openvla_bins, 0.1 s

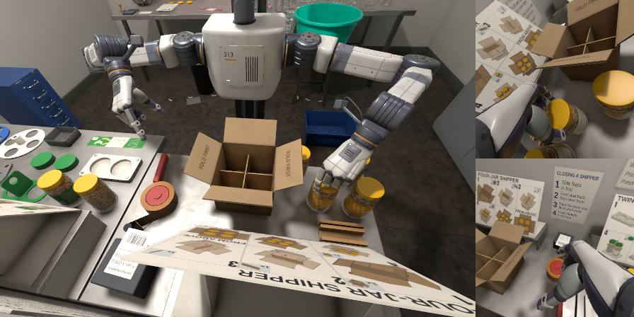R -246 -101 607, 53 64 56, -18 73 -66, 72, tips 15 -13 123, 16 106 124, 6 44 74, -10 40 67, -21 39 60. L 253 62 594, 5 64 76, 81 -48 34, 41, tips 15 -7 124, 15 -84 125, 6 -43 68, -9 -40 61, -21 -40 55. Base. Camera 635, -5 -64 -76

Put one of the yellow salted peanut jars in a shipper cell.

128 128 128 128 128 128 192 128 128 128 128 128 128 128 128 128 128 128 128 128 128 128 128 121 120 128 128 128 71 128 127 128 128 129 128 128 128 128 128 128 128 128 127 127 128 128 128
